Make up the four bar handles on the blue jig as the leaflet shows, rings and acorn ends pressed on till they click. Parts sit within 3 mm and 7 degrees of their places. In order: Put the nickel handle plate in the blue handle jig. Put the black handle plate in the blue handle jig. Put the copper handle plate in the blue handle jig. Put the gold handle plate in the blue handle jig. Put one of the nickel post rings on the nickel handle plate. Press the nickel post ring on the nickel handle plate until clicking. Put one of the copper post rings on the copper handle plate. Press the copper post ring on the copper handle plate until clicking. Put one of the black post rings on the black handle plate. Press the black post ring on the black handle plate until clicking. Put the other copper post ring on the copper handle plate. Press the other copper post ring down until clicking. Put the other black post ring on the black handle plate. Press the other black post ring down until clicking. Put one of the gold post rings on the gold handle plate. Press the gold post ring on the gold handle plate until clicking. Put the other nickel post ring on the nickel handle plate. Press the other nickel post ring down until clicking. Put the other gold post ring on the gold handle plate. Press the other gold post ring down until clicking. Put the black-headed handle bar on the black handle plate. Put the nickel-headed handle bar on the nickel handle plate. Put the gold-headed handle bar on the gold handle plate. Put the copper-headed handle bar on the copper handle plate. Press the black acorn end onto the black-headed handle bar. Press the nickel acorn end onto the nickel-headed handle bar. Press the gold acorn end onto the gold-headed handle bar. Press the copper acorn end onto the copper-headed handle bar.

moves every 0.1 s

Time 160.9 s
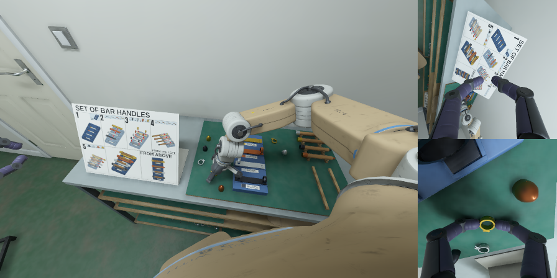C548 R507649331482597514440501420024t500479629i500520629e567559332 L390569301522567571466436569014t500516646i500485647e365524196 E474549

R501492500t500502500i500497500
R501484500t500502500
R501480499i500497499
R501485499
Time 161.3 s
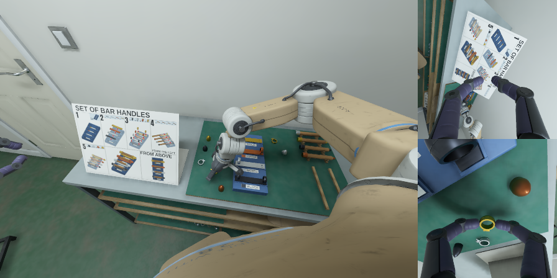C548 R507644331482597514440500420025t500479630i500520630e568556332 L390569301522567571466436569014t500516646i500485647e365523196 E474549

hold
R501498500
hold
B499499501
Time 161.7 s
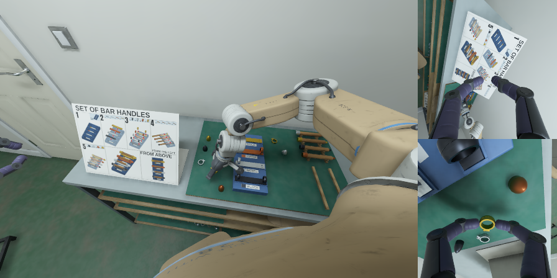C548 R507642331482597514440500420025t500479630i500520630e568555333 L390569301522567571466436569014t500516646i500485647e365523196 E474549

B497496511
B492490528
B487484544
B485480553
